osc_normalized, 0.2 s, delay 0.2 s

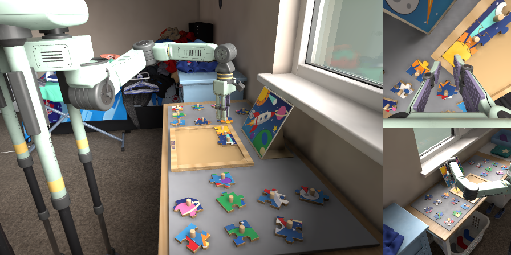R 698 127 79, 0 -1 -100, -73 -68 0, 26. Base. Camera 472 -826 452, 9 91 -41, 99 -11 -3

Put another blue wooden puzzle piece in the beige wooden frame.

[0.036, 0.364, -0.001, -0.006, 0.004, -0.145, 0.56, 0.000, 0.000, 0.000]
